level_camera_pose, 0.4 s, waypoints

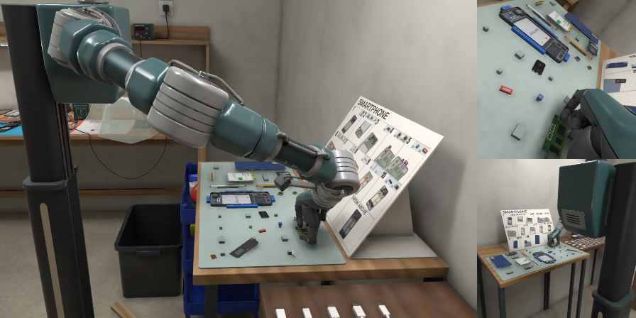R 160 456 771, -3 100 0, -11 -1 99, 29, tips 16 17 107, 16 77 108, 7 43 73, -10 41 65, -22 39 59. Base. Camera 1306, 1 33 94, 100 -2 0
R540614443497600500489499599029t500500500i500500500m500500500r500500500l500500500 B500500500

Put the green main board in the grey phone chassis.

R540608443497600501506499600019t500505499i500493500r500500501l500500501
